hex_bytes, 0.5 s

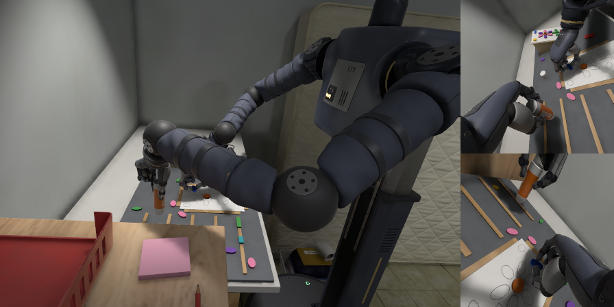R -82 490 787, 0 100 -1, -93 0 -37, 4, tips 17 32 106, 18 58 108, 6 44 69, -9 41 62, -21 40 56. L -155 398 618, 0 100 0, 43 0 -90, 22, tips 16 -30 124, 24 -67 125, 6 -67 125, -10 -43 56, -22 -42 51. Base. Camera 531, 4 40 92, 100 -9 0

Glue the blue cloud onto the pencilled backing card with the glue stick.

5B080681180B803BC6FCF800800800800800800800800800800800800800800800800800800800800800EE2800800800800800800800800800800800800800800800800800800
